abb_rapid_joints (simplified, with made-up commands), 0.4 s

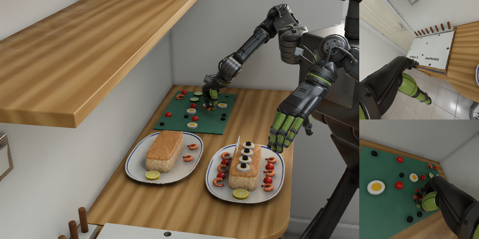R joints 81 127 -116 132 31 -70 109, 141 -570 52, -1 -1 -100, 9 -100 1, 1, tips 15 36 125, 16 59 126, 6 44 69, -10 41 61, -21 40 55. L joints 97 51 -67 125 74 -99 68, 429 178 317, 0 0 -100, -100 0 0, 96, tips 15 12 123, 21 -106 124, 4 -106 125, -13 -107 122, -28 -104 102. Torso joints 432. Base. Camera 1171 916 858, -46 -78 -43, -85 52 -4
T_ROB_R: MoveAbsJ [80.7,127.4,-115.6,132.0,30.8,-70.3,109.2], v10, fine, tool0;
T_ROB_R: g_MoveTo 1.1;
T_ROB_R: Set_thumb [14.6,35.7,124.8];
T_ROB_R: Set_index [15.7,59.5,125.7];
T_ROB_R: Set_middle [6.4,44.1,68.8];
T_ROB_R: Set_ring [-10.0,41.3,61.5];
T_ROB_R: Set_little [-21.1,40.5,55.5];
T_ROB_L: MoveAbsJ [96.5,51.4,-66.5,124.6,74.1,-99.4,68.2], v10, fine, tool0;
T_ROB_L: g_MoveTo 96.0;
T_ROB_L: Set_thumb [15.0,12.0,123.1];
T_ROB_L: Set_index [21.1,-105.6,124.2];
T_ROB_L: Set_middle [4.0,-106.2,125.3];
T_ROB_L: Set_ring [-12.6,-106.9,121.5];
T_ROB_L: Set_little [-28.2,-104.4,102.2];
Set_torso [432.2];
Set_base [0.0,0.0,0.0];

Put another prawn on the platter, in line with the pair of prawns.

T_ROB_R: MoveAbsJ [85.2,111.8,-109.0,138.2,41.6,-93.5,123.0], v300, fine, tool0;
T_ROB_R: g_MoveTo 0.0;
T_ROB_R: Set_thumb [15.0,41.9,122.7];
T_ROB_R: Set_index [16.6,53.3,123.9];
T_ROB_R: Set_middle [6.3,44.0,69.3];
T_ROB_R: Set_ring [-10.1,41.0,61.5];
T_ROB_R: Set_little [-20.7,40.5,55.5];
Set_base [-0.1,0.1,0.0];
